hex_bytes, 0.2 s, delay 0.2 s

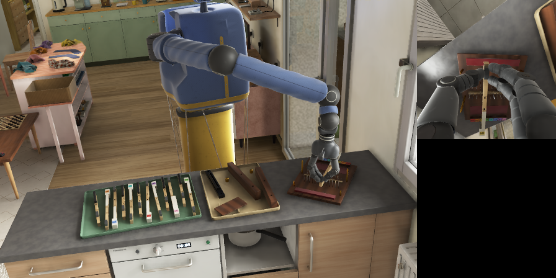R 393 1019 1577, -5 100 5, -87 -6 49, 4, tips 0 -14 176, 15 13 177, -15 13 178. Base. Camera 1131, -4 45 89, 100 8 0

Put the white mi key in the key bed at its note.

7EE7F784880A8527FDFFF800800800800800800800800800800800800
